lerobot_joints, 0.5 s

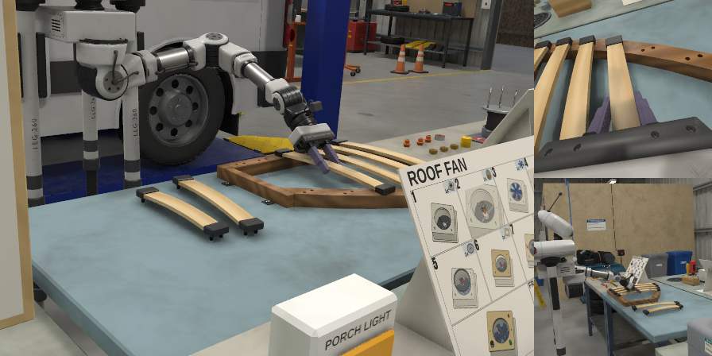R joints -92 102 103 103 96 24 -19, 792 332 47, 79 -1 -61, -1 -100 1, 38. Torso joints 541. Base. Camera 1738 -782 479, -69 65 -31, 67 74 6
{"j1.pos": -91.6, "j2.pos": 102.4, "j3.pos": 102.5, "j4.pos": 103.1, "j5.pos": 95.7, "j6.pos": 24.1, "j7.pos": -19.5, "grip.pos": 34, "t1.pos": 541.1, "forward.pos": 0.0, "left.pos": 0.0, "turn_left.pos": 0.0}

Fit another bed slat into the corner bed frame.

{"j1.pos": -91.7, "j2.pos": 102.7, "j3.pos": 102.1, "j4.pos": 103.0, "j5.pos": 95.0, "j6.pos": 24.3, "j7.pos": -19.1, "grip.pos": 47, "t1.pos": 541.5, "forward.pos": 0.0, "left.pos": 0.0, "turn_left.pos": 0.0}
